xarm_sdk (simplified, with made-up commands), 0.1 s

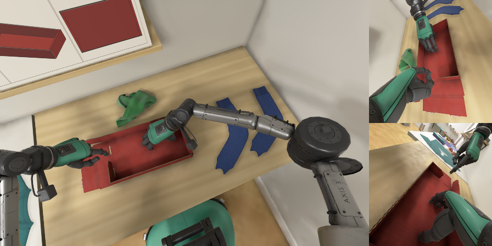R 505 -41 16, 1 1 -100, 4 100 1, 81, tips 16 -2 124, 21 92 126, 4 95 125, -13 95 122, -28 95 107. L 507 209 97, -9 21 -97, -40 89 23, 0, tips 33 -78 95, 29 -110 121, 5 -40 64, -10 -37 59, -22 -37 55. Base. Camera 300 -54 676, 35 -14 -93, -38 -93 0
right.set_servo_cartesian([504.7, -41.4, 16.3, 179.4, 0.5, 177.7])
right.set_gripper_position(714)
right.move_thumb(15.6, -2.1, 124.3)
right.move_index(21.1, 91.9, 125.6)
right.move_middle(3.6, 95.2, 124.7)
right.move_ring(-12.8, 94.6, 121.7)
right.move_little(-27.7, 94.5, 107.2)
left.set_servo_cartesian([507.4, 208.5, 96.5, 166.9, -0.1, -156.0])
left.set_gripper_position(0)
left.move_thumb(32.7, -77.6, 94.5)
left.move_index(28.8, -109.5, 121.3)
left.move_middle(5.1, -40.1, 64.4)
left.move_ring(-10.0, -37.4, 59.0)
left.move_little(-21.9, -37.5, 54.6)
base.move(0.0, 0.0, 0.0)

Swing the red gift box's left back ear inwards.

right.set_servo_cartesian([502.4, -44.8, -3.2, 180.7, 0.0, 177.9])
right.set_gripper_position(586)
right.move_thumb(14.7, 3.7, 125.3)
right.move_index(20.7, 92.1, 125.5)
right.move_middle(4.3, 92.3, 125.2)
right.move_ring(-12.7, 95.3, 121.6)
right.move_little(-28.1, 95.4, 106.8)
left.set_servo_cartesian([535.4, 227.2, 93.7, 166.9, -0.1, -151.4])
left.move_index(28.8, -109.4, 121.4)
left.move_middle(5.1, -40.1, 64.3)
left.move_ring(-10.2, -37.3, 59.0)
left.move_little(-21.7, -37.4, 54.6)
base.move(0.0, -0.1, 0.0)
